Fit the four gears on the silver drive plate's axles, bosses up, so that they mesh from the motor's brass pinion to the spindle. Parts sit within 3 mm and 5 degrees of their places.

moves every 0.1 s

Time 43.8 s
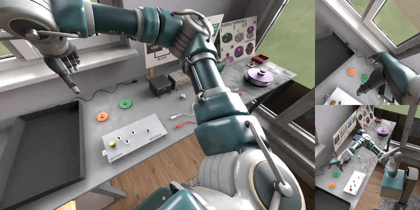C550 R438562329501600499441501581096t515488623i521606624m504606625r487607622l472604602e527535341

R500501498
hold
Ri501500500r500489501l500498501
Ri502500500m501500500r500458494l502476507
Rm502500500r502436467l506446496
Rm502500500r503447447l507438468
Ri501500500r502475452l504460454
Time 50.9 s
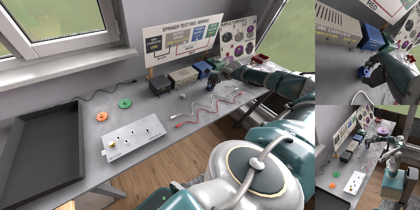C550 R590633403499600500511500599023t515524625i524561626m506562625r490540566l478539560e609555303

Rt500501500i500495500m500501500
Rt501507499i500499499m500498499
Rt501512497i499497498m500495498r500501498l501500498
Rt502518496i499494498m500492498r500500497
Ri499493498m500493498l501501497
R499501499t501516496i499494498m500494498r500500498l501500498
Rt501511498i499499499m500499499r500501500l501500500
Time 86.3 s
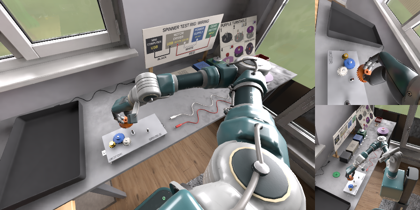C550 R471612323499600500402499520013t514533624i524559625m506564625r490543556l478542551e577561334

hold
hold
R505501493500501499500m500495498
R510503488500502499500
R515509482500504500500e514498492
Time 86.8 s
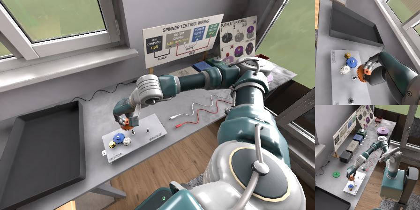C550 R474612320500600500402500521014t515533624i524560626m506564625r490543556l478542551e578562333

R516514481500505500500e514499492
R511516486
R504516494
R500514498
R500513499
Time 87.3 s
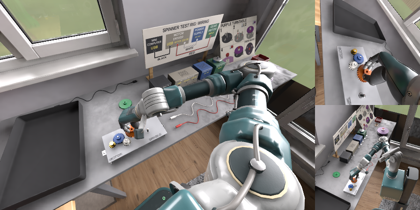C550 R478620316500600500403500525014t515533624i524560626m506564625r490543556l478542551e581563331

R500512498
R500512498
R500511498
R500510498
R500507498t501511497i499494498m500493498
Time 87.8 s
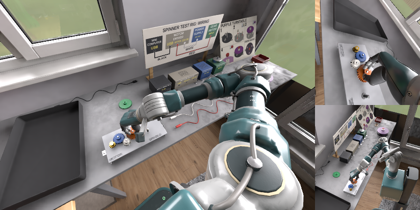C550 R478624316500600500403500525014t514533624i524559625m506564625r490543556l478542551e581565331

Rm500493497
Rt502513496i498493498
Rm499492497
hold
Rt501507498i500497499m500496499
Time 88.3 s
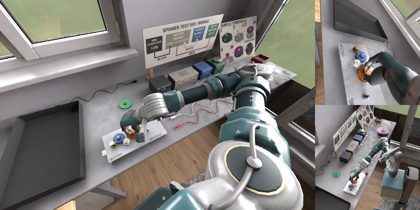C550 R477625316500600500403500525013t514533624i523559625m506564625r490543556l478542551e581566332

R500501499t501500500i501500500m501500500
Rt500499500i501501500m501501500
R500500498t500498500i500502500m500502500
R500498498t500498500i500502500m500502500
R500496498t500497500i500503500m500503500
